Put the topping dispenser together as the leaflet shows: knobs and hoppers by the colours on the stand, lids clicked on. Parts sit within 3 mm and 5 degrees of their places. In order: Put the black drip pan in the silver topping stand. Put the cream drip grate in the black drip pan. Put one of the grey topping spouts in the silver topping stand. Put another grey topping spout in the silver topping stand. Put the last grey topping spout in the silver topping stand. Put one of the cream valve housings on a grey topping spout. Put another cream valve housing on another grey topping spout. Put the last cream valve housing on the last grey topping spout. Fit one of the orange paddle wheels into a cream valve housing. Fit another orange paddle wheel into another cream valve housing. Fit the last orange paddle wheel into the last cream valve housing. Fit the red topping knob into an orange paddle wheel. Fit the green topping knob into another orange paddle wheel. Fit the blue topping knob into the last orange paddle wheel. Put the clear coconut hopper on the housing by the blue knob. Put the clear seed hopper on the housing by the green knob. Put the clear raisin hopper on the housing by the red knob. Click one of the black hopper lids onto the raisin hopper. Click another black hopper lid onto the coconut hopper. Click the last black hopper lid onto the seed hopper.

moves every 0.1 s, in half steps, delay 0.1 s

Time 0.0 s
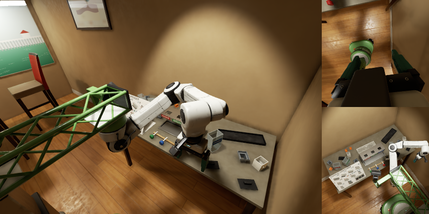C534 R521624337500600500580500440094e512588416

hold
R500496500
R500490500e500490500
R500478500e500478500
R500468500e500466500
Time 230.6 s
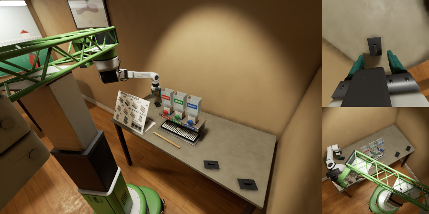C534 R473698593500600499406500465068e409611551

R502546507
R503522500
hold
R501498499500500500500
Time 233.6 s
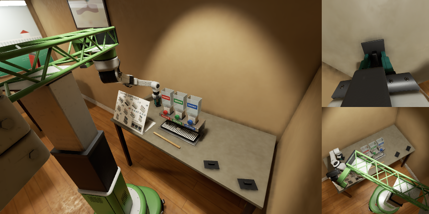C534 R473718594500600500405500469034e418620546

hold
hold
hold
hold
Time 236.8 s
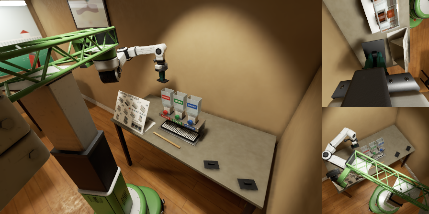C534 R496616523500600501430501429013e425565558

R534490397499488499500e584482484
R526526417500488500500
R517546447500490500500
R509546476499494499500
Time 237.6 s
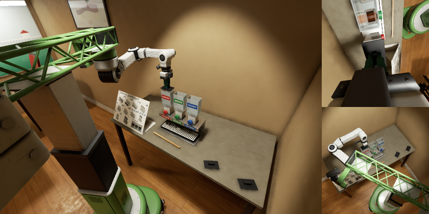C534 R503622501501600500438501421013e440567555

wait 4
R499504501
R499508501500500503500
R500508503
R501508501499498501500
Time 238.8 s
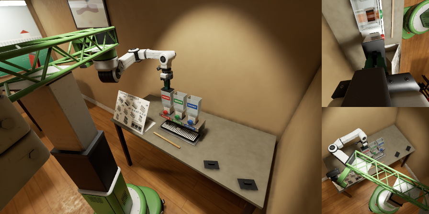C534 R503625502499600499439499421013e440569555

R500512500
R500510500
R499512499
R499516499e500502500
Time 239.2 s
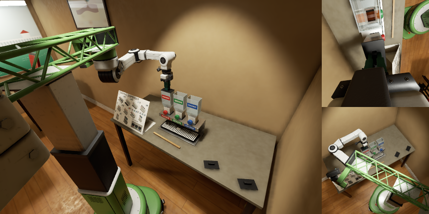C534 R503627502500600500439500421013e440570555

R500522500
R500524500
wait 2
R500520500
R500514500
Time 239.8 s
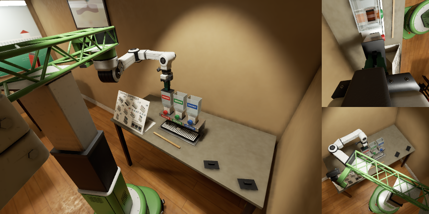C534 R503627502500600500439500421013e440570555

R499510499
R499504499
R500500497
hold
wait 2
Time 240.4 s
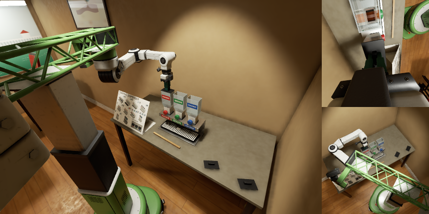C534 R503627501500600500439500421013e441570555

R500500500500500500521
hold
hold
hold
hold
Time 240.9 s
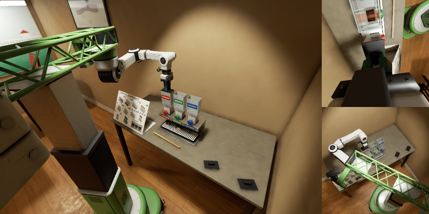C534 R503627501500600500439500421032e441570555

hold
R499490499
R499472499
R500454500
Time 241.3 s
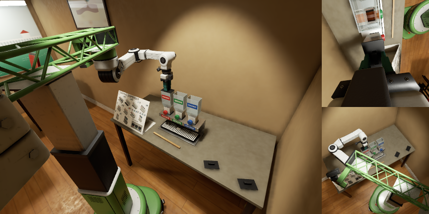C534 R503625501500600500439500421034e441569555

R500446500
R500452500
R500466500e501474496
R500480500
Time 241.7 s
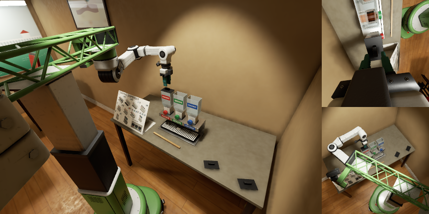C534 R503615501500600500439500421034e440563554

hold
R500498500
hold
hold
B499499498
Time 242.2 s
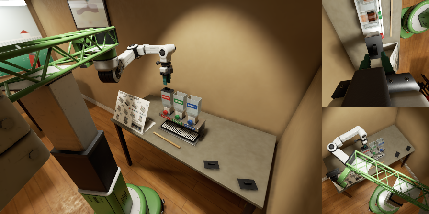C534 R503614501499600500439500421034e440562554

B494496493
B488492487
B481487480
B475484473
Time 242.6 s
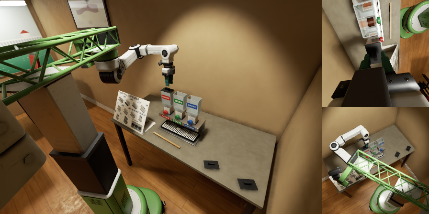C534 R510614492500600500436500423034e450562547

B470481467
B466478461
B461475457
B458473454
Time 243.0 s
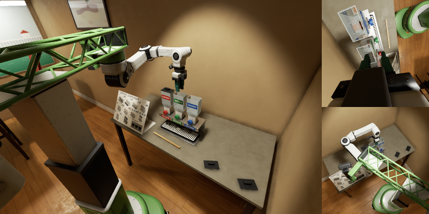C534 R529614463500600500427500431034e475562525

B456472451
B455471449
B454471449
B455471451
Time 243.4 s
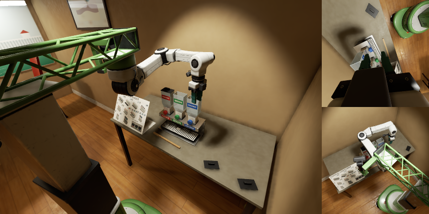C534 R549614421499600500418500443034e505562490

B457473453
B459474455
B463476458
B467479464
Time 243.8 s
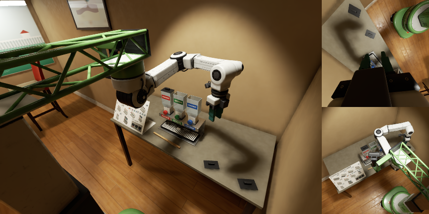C534 R561614381499600500411500455034e527562456

B473482470
B478486476
B484490482
B491494489
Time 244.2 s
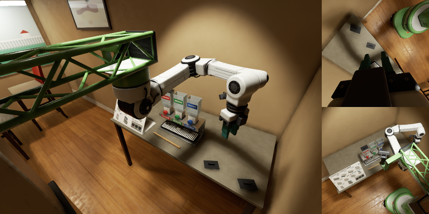C534 R565614358500600500408500462034e537562435

hold
hold
hold
hold
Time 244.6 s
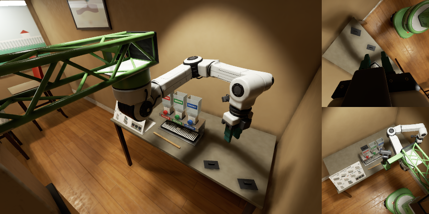C534 R565614356500600500407500463034e538562433

hold
R514526503500490500500
R528558504500480500500
R542588506500472500500
R550602505500466500500e512556491
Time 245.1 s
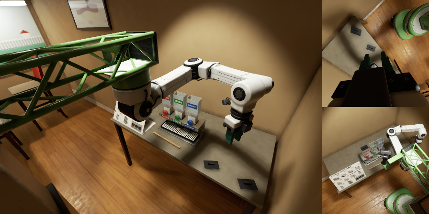C534 R569622357499600500411500454034e539569433

R556612507500462500500
R555614509500462498500
R555614509500462498500e510560484
R555612509500462498500e512562476
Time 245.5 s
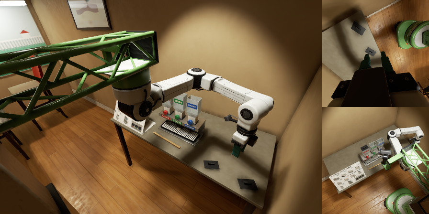C534 R579643358499600500424500434034e541579431

R555612509500462498500e510564474
R556612507498462500500e509566469
R558612507499462498500e511564463
R556612507500462498500e509566459
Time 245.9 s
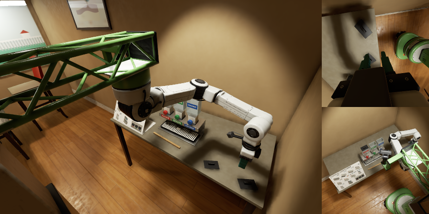C534 R593670360499600500448499414034e544596423

R556612507500462498500e509564453
R555610509500462498500e511562445
R552602508500466498500e509556443
R546590507500470498500e509550443
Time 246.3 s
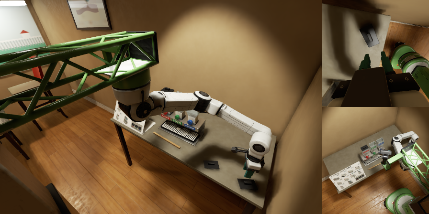C534 R604694362499600500473500404034e546609412

R534566504499476498500e507536454
R522542501499484498500
R512520501
R506506499500498500500
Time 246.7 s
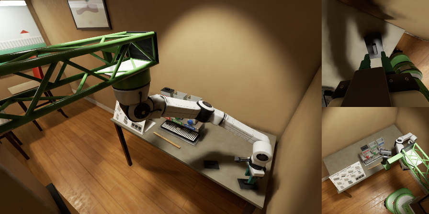C534 R610706363500600500487500401034e547614405

hold
hold
hold
hold
hold
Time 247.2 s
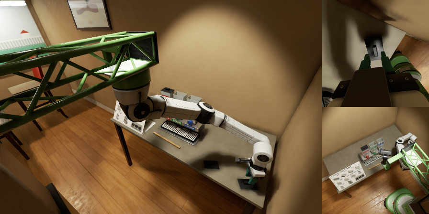C534 R611707363500600500488500401034e548614404

R500526500
R500550500
R498556500
R500542500500500498500
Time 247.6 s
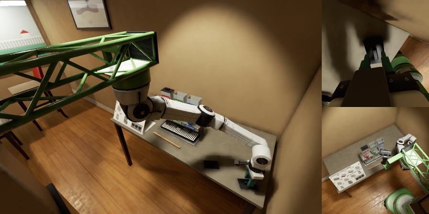C534 R611715363499600500488500401034e547619399

R500524500
hold
R500500502
hold
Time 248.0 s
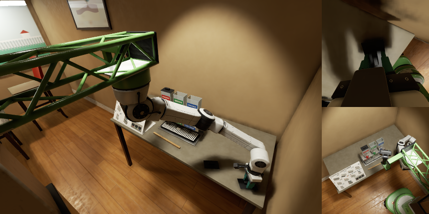C534 R611718363500600500488500401034e547620398

hold
hold
R500498498500500500466
hold
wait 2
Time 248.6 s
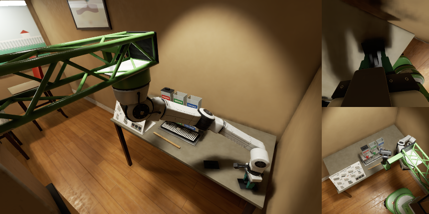C534 R611718363500600500488500401028e547620398

hold
hold
hold
hold
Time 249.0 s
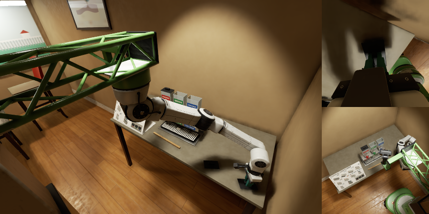C534 R611718363500600500488500401013e547620398

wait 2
Re492512500
R498496501
R491472510500502500500
R480442522500504500500
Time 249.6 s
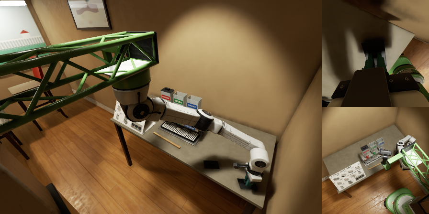C534 R610716363500600500488500401013e545621400

R459422544500506500500
R440416564500510500500
R431414574500512502500
R429414574500512502500
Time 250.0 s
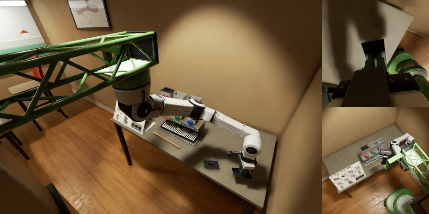C534 R601701373501600500483500402013e539617417

R429414574500510502500
R429414574500510502500e433454587
R429412574500512502500e432446581
R429412574501512502500e428446574
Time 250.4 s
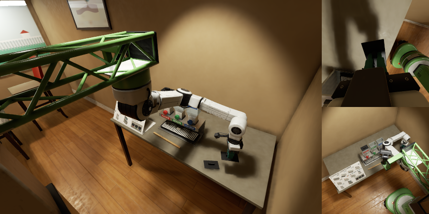C534 R585681391501600500474500404013e521606442

R429412574500512502500e423446566
R431414574500512502500e418444561
R431414574500512502500e416440554
R429412574500512502500
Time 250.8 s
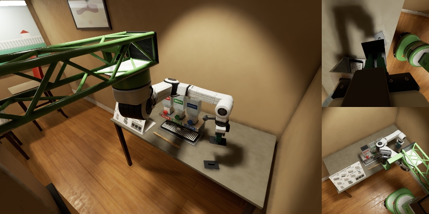C534 R570663406501600500466500406013e504594455

R429412574500512502500
R431414574500512502500
R432412572500512500500
R432412572500512500500e404440517
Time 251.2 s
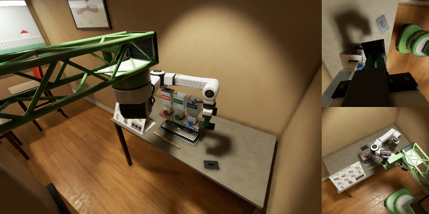C534 R556644422501600500457500409013e483583462

R432414572500510502500e403454510
R433414575500510502500e409498502
R437416578500512500500e423534495
R448420584502512500500e444530493
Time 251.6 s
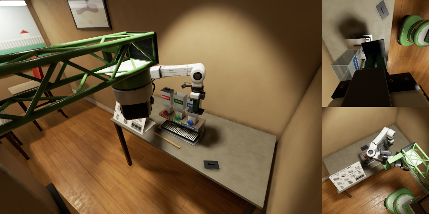C534 R542626438501600499450500413013e464581463

R481436598501514502500e480508497
R518456607500514502500e516494502
R546484601500512500500e536484504
R556508585502510500500e540474505
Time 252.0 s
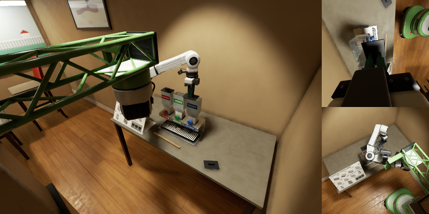C534 R543616459500600499442499419013e464580463

R543528553502508500500e530484503
R523536524502506499500e512494501
R507524506e500494500
R502510500
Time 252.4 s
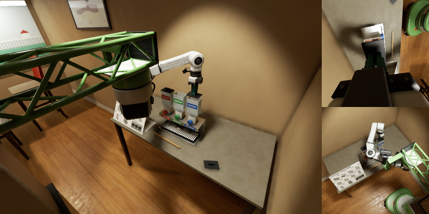C534 R548622466500600500439500421013e467578463

hold
hold
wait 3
R500502498
R500506498
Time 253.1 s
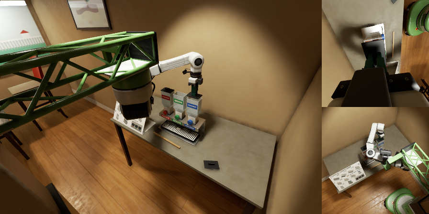C534 R548622466500600500439500421013e467578463

R503508497
R503508497
R502508499
R500510500
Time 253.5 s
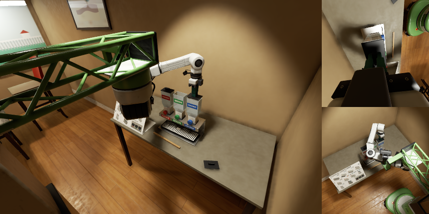C534 R549624465500600500439500421013e467579463

R500510500
R500510498
R500510498
R500510500
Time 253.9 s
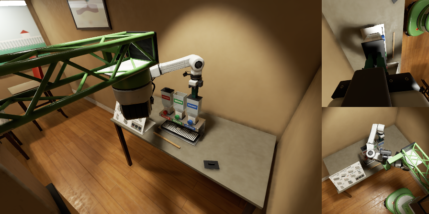C534 R549627465500600500439500421013e467580463

R500512500
R500514500500498500500
R500518500
R500524500
R500526500
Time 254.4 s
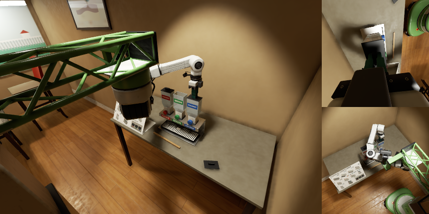C534 R549627465500600500439500421013e467581463

hold
R500522500
R500518500
R500512500
R498508500
R498502500
R500500500
R500500500
hold
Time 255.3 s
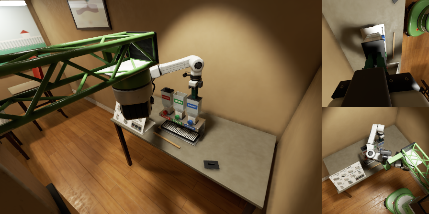C534 R549627466500600500439500421013e467581463

hold
R500500500501500502521
hold
hold
R498500501500500500500
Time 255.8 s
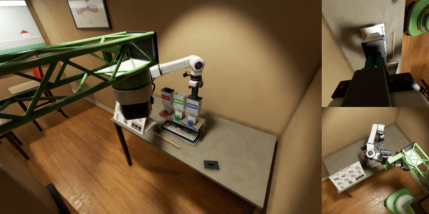C534 R549627466500600500439500421013e467581463

hold
hold
hold
hold
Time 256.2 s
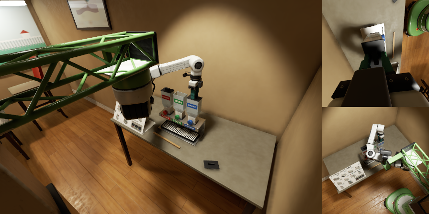C534 R548627466500600500439500421034e467581463

R500486498
R500458498
R501430496500512500500
R503414488500534500500e516468502
